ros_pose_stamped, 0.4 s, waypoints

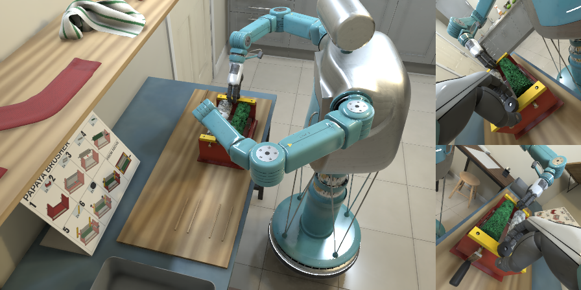R 430 -139 155, -1 0 -100, 26 97 0, 40, tips 15 19 125, 21 74 125, 4 74 125. L 469 106 156, 0 0 -100, 17 99 0, 40, tips 15 -19 124, 21 -75 125, 4 -74 125. Base. Camera 366 1063 1086, 8 -70 -71, -100 -10 -2
right_pose: {position: {x: 0.4300, y: -0.1387, z: 0.1549}, orientation: {x: -0.131, y: -0.991, z: 0.000, w: 0.005}}
right_gripper: {position: 0.0398}
right_thumb: {thumb_x: 0.0154, thumb_y: 0.0191, thumb_z: 0.1245}
right_index: {index_x: 0.0213, index_y: 0.0738, index_z: 0.1254}
right_middle: {middle_x: 0.0040, middle_y: 0.0740, middle_z: 0.1253}
left_pose: {position: {x: 0.4690, y: 0.1058, z: 0.1564}, orientation: {x: -0.084, y: -0.996, z: -0.001, w: 0.002}}
left_gripper: {position: 0.0399}
left_thumb: {thumb_x: 0.0153, thumb_y: -0.0193, thumb_z: 0.1244}
left_index: {index_x: 0.0211, index_y: -0.0747, index_z: 0.1249}
left_middle: {middle_x: 0.0041, middle_y: -0.0736, middle_z: 0.1252}
base: {forward: 0.0000, left: 0.0000, turn_left: 0.000}

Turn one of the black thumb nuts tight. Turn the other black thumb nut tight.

right_pose: {position: {x: 0.4300, y: -0.1387, z: 0.1550}, orientation: {x: -0.131, y: -0.991, z: 0.000, w: 0.005}}
right_gripper: {position: 0.0260}
right_thumb: {thumb_x: 0.0154, thumb_y: 0.0258, thumb_z: 0.1245}
right_index: {index_x: 0.0213, index_y: 0.0658, index_z: 0.1253}
right_middle: {middle_x: 0.0041, middle_y: 0.0660, middle_z: 0.1252}
left_pose: {position: {x: 0.4691, y: 0.1058, z: 0.1564}, orientation: {x: -0.084, y: -0.996, z: -0.001, w: 0.002}}
left_gripper: {position: 0.0272}
left_thumb: {thumb_x: 0.0154, thumb_y: -0.0261, thumb_z: 0.1244}
left_index: {index_x: 0.0211, index_y: -0.0698, index_z: 0.1249}
left_middle: {middle_x: 0.0041, middle_y: -0.0656, middle_z: 0.1252}
